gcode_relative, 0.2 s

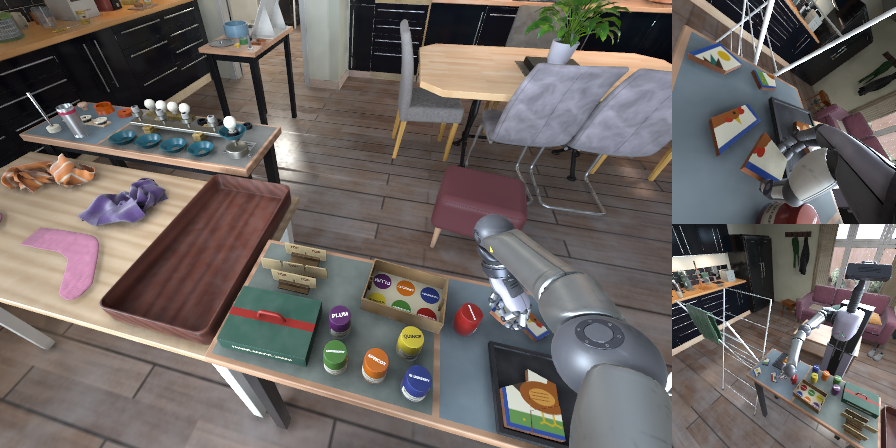R 563 -168 900, 0 0 -100, -61 -79 -1, 35, tips 12 15 104, 20 64 105, 6 63 105, -8 34 49. Base. Camera 125 32 1501, 64 29 -71, 41 -91 0

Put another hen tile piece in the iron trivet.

G91 G1 X-15.4 Y-21.7 Z0.2 A0.0 B-0.1 C-15.0 S20.8
M100 (ring) 0.0 1.0 -1.5
